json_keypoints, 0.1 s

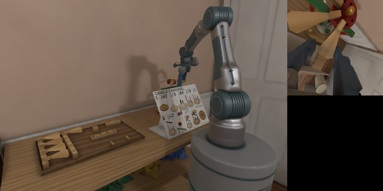R 588 -254 282, 35 -27 -90, 32 -86 39, 54. Base. Camera -388 686 507, 83 -49 -25, -51 -86 0
{"arm": {"points": [545.9, -221.0, 389.3, 575.8, -221.9, 267.3, 599.5, -285.7, 295.9]}, "base": [0.0, 0.0, 0.000]}

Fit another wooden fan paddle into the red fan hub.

{"arm": {"points": [546.1, -220.8, 392.6, 575.0, -219.7, 269.6, 600.4, -288.0, 300.4]}}
